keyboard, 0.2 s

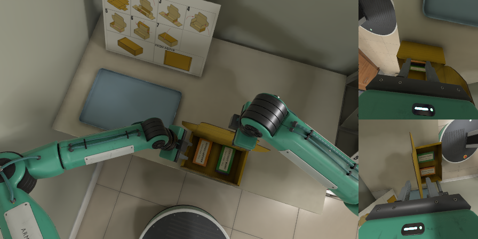R 175 706 119, -1 100 0, -32 -1 -95, 41. L 31 898 88, 48 86 -15, 32 -1 95, 40. Base. Camera 1798, 1 98 22, 100 -1 0

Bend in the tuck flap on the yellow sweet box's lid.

R> d1 f19 x3
